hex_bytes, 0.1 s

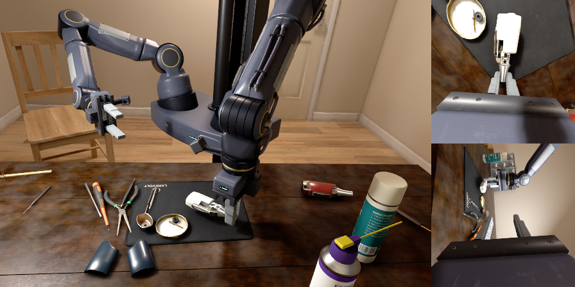R -226 326 680, 64 0 -77, 0 -100 0, 46. L 63 419 471, 1 100 1, 50 -1 87, 14. Camera 454, 3 47 88, 100 -6 0

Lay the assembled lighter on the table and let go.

800800800800800800959809807826800800800FFF
